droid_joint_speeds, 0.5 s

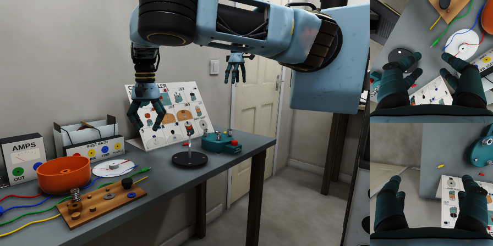R joints 109 63 -92 102 -78 102 130, 459 -296 273, 0 0 -100, 0 100 0, 112, tips 19 -66 131, 19 66 131, -19 66 131, -19 -66 131. L joints 107 60 -111 102 -83 82 74, 479 288 156, 0 -1 -100, 83 56 0, 37, tips 18 27 131, 19 -26 131, -19 -27 131, -19 26 131. Torso joints 688. Base. Camera -21 740 321, 60 -77 -23, -79 -61 -1

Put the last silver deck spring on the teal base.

[0.00, 0.00, 0.00, 0.00, 0.00, 0.00, 0.00, 0.00, 0.000, 0.000, 0.000, 0.000, 0.000, 0.000, 0.000, 0.000, 0.000, 0.000, 0.000, 0.000, 0.01, 0.22, -0.05, -0.52, 0.00, 0.04, -0.01, 0.67, 0.000, 0.000, 0.000, 0.000, 0.000, 0.000, 0.000, 0.000, 0.000, 0.000, 0.000, 0.000, 0.001, 0.000, 0.000, 0.000]
